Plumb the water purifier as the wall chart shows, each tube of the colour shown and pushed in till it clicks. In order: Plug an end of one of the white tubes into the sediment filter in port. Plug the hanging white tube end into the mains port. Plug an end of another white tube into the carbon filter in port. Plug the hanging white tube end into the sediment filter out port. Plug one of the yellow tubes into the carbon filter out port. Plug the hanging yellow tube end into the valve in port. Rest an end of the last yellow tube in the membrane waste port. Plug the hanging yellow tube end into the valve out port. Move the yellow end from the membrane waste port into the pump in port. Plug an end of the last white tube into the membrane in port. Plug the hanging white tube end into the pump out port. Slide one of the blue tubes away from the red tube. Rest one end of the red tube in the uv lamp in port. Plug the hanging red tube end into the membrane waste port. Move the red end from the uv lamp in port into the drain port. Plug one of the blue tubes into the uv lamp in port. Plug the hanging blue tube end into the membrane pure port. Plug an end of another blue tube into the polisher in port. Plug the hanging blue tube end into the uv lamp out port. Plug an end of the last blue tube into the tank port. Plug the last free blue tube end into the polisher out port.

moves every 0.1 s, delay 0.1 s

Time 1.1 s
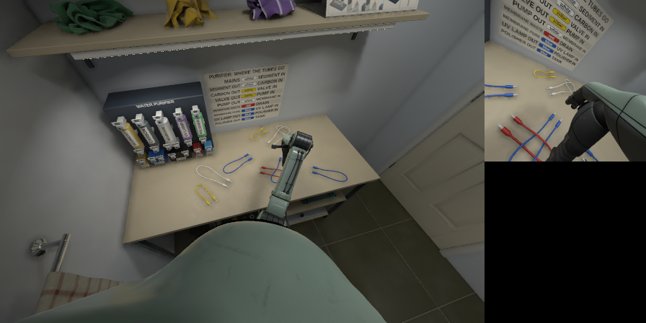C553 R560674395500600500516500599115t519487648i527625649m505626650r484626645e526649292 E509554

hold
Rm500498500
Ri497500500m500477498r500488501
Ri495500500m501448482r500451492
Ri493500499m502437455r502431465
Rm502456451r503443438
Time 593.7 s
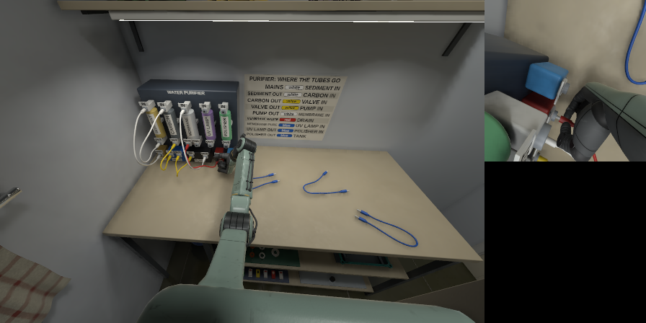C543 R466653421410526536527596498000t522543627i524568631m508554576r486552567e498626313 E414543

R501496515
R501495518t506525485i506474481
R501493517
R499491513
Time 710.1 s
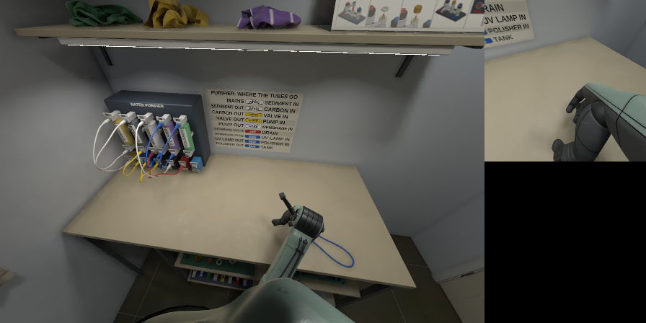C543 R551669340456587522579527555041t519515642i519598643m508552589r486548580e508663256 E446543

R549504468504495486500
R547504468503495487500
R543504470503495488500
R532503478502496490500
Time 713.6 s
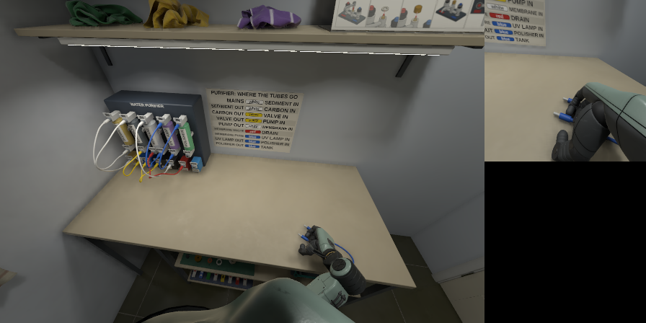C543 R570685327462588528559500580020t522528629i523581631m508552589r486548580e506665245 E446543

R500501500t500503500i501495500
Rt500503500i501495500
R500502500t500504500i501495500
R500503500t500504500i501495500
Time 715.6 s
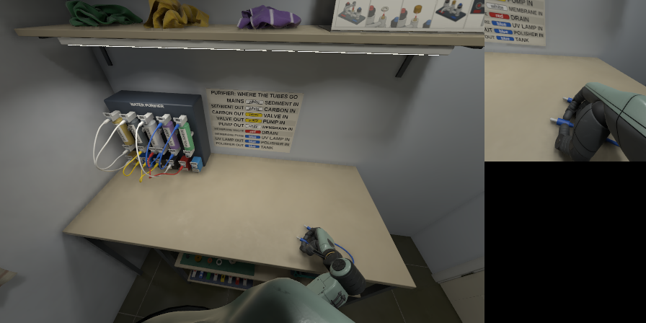C543 R570686327462588528559500580001t523539628i525565630m508552579r486549571e506665245 E446543

hold
R500499500m500501498r500502498
R500494501
R502484502501501500500t501511495i502490494
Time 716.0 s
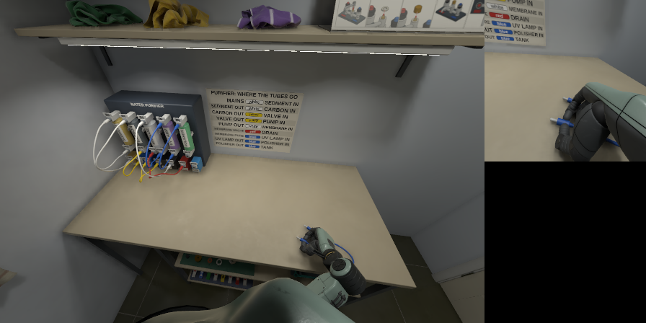C543 R570685326462588528559500580001t523539628i525565630m508554576r486552568e506665245 E446543

R504473504501503501500t500507497i501494497
R508463508501506503500t500506498i501495498
R512455512502509504500i501494497
R514451513503511505500t501508497i501493496
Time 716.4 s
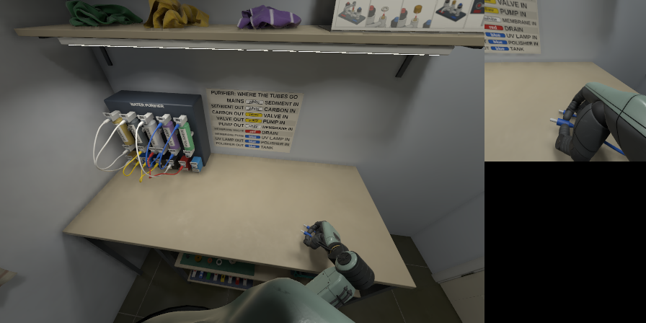C543 R573672329462587532565501576002t522539628i525565631m508554575r486552567e510664248 E446543

R514449513503511506500t502509496i502491495
R514448513503512506500t502511495i502490494
R514448514503512506500t501512495i502489494
R513448514503512505500t501513494i502488493
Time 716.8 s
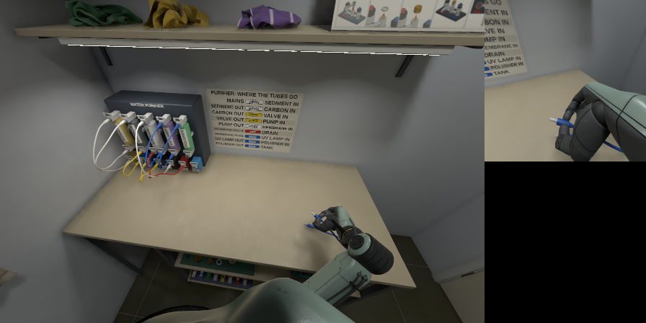C543 R579649336461582543578504563002t523539628i525565631m508554575r486552567e522660255 E446543

R513449513503512505500
R512450511504512505500t502513494
R511454510503511505500
R507466508502508504500
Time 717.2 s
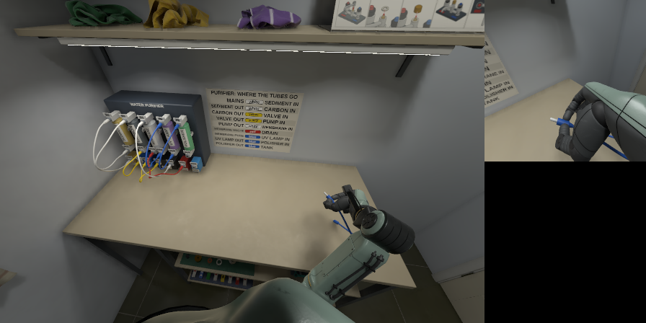C543 R585624342464575555588508546001t523539628i525565631m508554575r486552567e538651267 E446543

R504479505502505502500
R502490502
Rt501509496i501492496
R500500500t501506497i501495497
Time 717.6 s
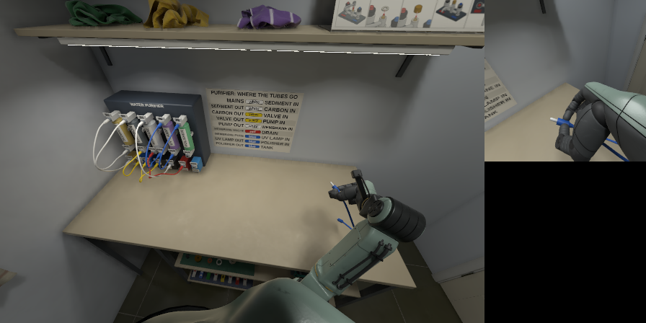C543 R587618344465574558590509542001t523539628i525565631m508554575r486552567e541648269 E446543

hold
hold
Rt501506498
hold
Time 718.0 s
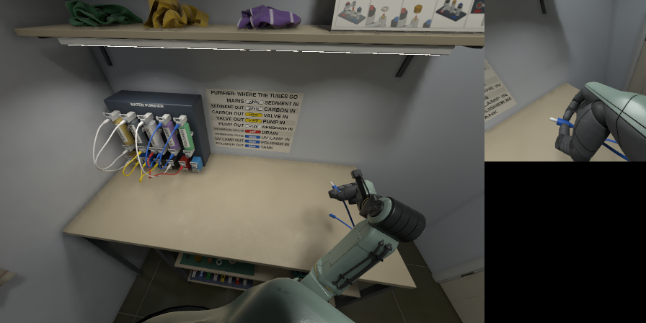C543 R587618344465574558590509542002t523539628i525566631m508554575r486552567e541648269 E446543

B498500502
B491500512
B480500527
R501500499 B470499540
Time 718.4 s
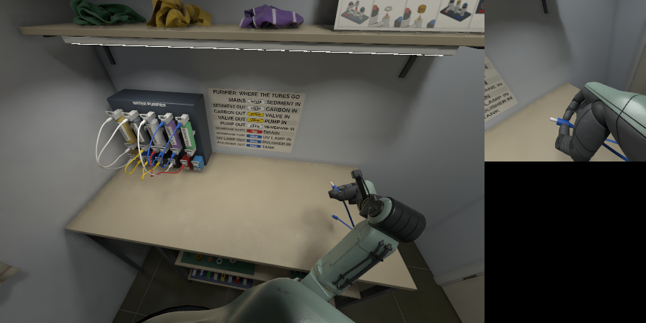C543 R587618344465574558590509542002t523539629i525566631m508554575r486552567e541648269 E446543

B464498548
B462498551
R499500501 B464498547
B470499539
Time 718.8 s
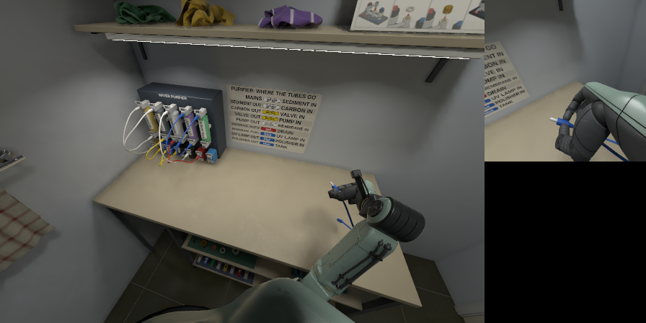C543 R586618344465574558590509542002t523539629i525566631m508554575r486552567e540648270 E446543

B479499527
B490500513
R499500500 B503500508
B517500516
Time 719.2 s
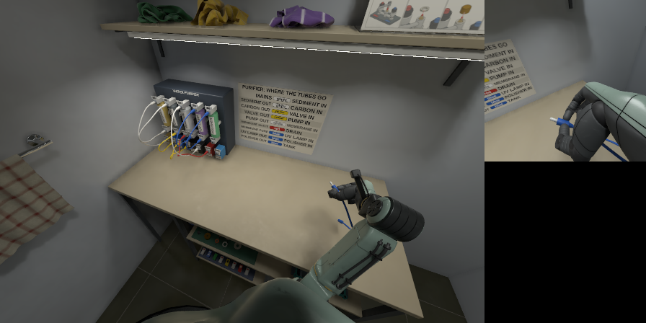C543 R586618344465574558590509543002t523539629i525566631m508554575r486552567e540648270 E446543

B530501530
R496499503 B540501542
B548502549
B551502553
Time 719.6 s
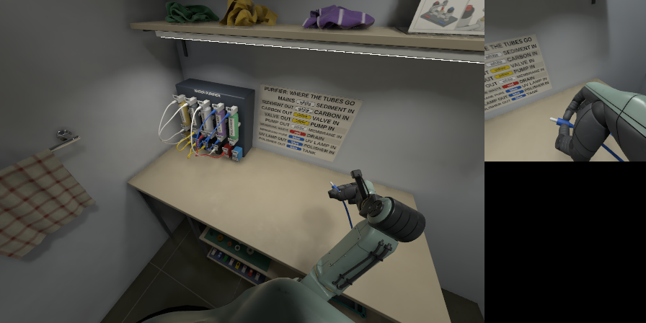C543 R586618344465574558590509543002t523539629i525566631m508554575r486552567e543648267 E446543

B551502552
B547502548
R500500499 B540502541
B529501529
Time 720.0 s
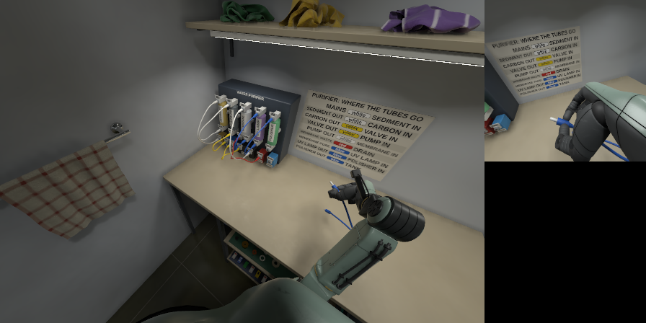C543 R586618344465574558590509542002t523539629i525565631m508554575r486552567e544648267 E446543

B516501515
R504499496 B507500504
B509500498
B519500496
